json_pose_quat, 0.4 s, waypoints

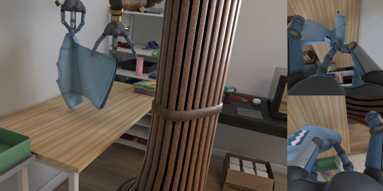R 257 250 1185, 0 0 -100, -91 40 0, 0, tips 0 -12 177, 115 0 177, 0 6 174, -116 0 177. L 472 409 1285, 0 0 -100, 36 93 0, 0, tips 0 11 177, 116 0 177, 0 -7 174, -128 0 172. Base. Camera -981 888 1427, 78 -54 -32, -54 -83 9
{"right": {"position": [0.257, 0.250, 1.185], "rotation": [0.001, 0.546, -0.838, 0.002], "gripper": 0.000, "thumb": [0.000, -0.012, 0.177], "index": [0.115, 0.000, 0.177], "middle": [0.000, 0.006, 0.174], "ring": [-0.116, 0.000, 0.177]}, "left": {"position": [0.472, 0.409, 1.285], "rotation": [0.001, 0.182, 0.983, -0.001], "gripper": 0.000, "thumb": [0.000, 0.011, 0.177], "index": [0.116, 0.000, 0.177], "middle": [0.000, -0.007, 0.174], "ring": [-0.128, 0.000, 0.172]}, "base": [0.000, 0.000, 0.000]}

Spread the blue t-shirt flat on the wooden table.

{"right": {"position": [0.279, 0.222, 1.170], "rotation": [0.001, 0.546, -0.838, 0.000], "thumb": [0.000, 0.008, 0.164], "middle": [0.000, -0.018, 0.157], "ring": [-0.115, 0.000, 0.177]}, "left": {"position": [0.494, 0.381, 1.270], "rotation": [-0.001, 0.183, 0.983, 0.000], "thumb": [0.000, -0.008, 0.164], "middle": [0.000, 0.017, 0.157], "ring": [-0.129, 0.000, 0.171]}, "base": [0.000, 0.000, 0.001]}
